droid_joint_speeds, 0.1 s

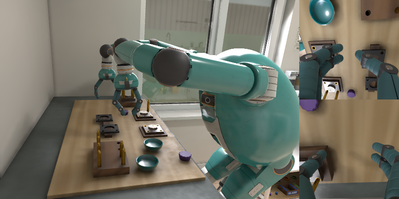R joints 121 77 -90 85 104 -84 28, 582 -316 90, -1 0 -100, 99 10 -1, 86, tips 0 -52 146, 12 51 147, -12 51 147. L joints 123 51 -74 97 -74 96 73, 484 59 131, -11 2 -99, 99 -3 -11, 22, tips 0 20 146, 12 -19 147, -12 -18 147. Torso joints 342. Base. Camera 527 839 407, -15 -95 -28, -99 14 5

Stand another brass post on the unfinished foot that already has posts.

[0.00, 0.00, 0.00, 0.00, 0.00, 0.00, 0.00, 0.31, 0.000, 0.000, 0.000, 0.000, 0.000, 0.000, 0.000, 0.000, 0.000, -0.18, 0.54, 0.06, 0.14, -0.06, 0.02, -0.42, 0.83, 0.000, 0.000, 0.000, 0.000, 0.000, 0.000, 0.000, 0.000, 0.000, 0.000, 0.000, 0.000, 0.00]
